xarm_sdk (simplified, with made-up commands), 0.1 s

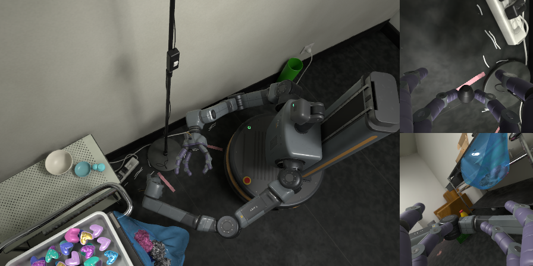R 512 232 599, -9 99 6, 84 10 -53, 150, tips 22 -87 176, 22 82 176, -22 37 176, -22 -37 176. L 708 233 130, 5 -25 -97, 29 -92 26, 126, tips 22 63 176, 22 -82 176, -22 -24 176, -22 24 177. Camera 600 606 1992, -6 -37 -93, -99 -10 11
right.set_servo_cartesian([512.1, 231.6, 598.9, -84.0, -57.6, 0.0])
right.set_gripper_position(841)
right.move_thumb(22.1, -87.1, 175.7)
right.move_index(22.1, 81.9, 175.6)
right.move_middle(-22.1, 37.4, 176.5)
right.move_ring(-22.1, -37.0, 176.4)
left.set_servo_cartesian([708.2, 233.3, 129.9, 165.1, 1.7, 17.1])
left.set_gripper_position(705)
left.move_thumb(22.1, 62.7, 175.9)
left.move_index(22.1, -82.0, 176.3)
left.move_middle(-22.1, -23.9, 176.3)
left.move_ring(-22.1, 23.9, 176.6)

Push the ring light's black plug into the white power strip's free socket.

right.set_servo_cartesian([518.9, 238.3, 646.3, -76.8, -63.4, -9.5])
right.set_gripper_position(842)
right.move_thumb(22.1, -87.2, 175.7)
right.move_index(22.1, 82.0, 175.5)
right.move_middle(-22.1, 37.2, 176.6)
right.move_ring(-22.1, -36.7, 176.4)
left.set_servo_cartesian([728.1, 235.8, 131.8, 160.1, -6.1, 15.7])
left.move_thumb(22.1, 63.0, 175.8)
left.move_index(22.1, -81.5, 176.5)
left.move_middle(-22.1, -9.2, 171.6)
left.move_ring(-22.1, 9.0, 171.7)
